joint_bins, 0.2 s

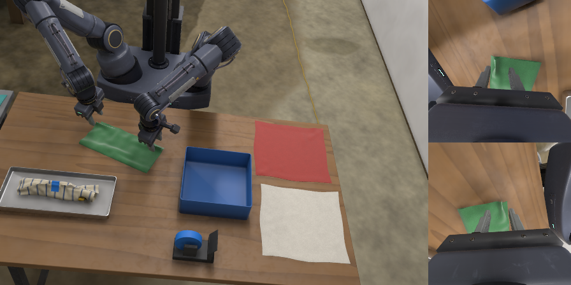R joints 33 34 46 113 -38 67 -30, 361 -184 62, -24 10 -97, -89 38 26, 40. L joints -9 52 24 83 -35 77 -66, 456 43 63, -23 10 -97, 89 -38 -25, 40. Torso joints 414. Base. Camera 1541 139 1248, -68 7 -73, -3 99 12

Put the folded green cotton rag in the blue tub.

128 128 128 129 128 127 128 94 128 128 128 128 128 128 128 93 128 128 128 128
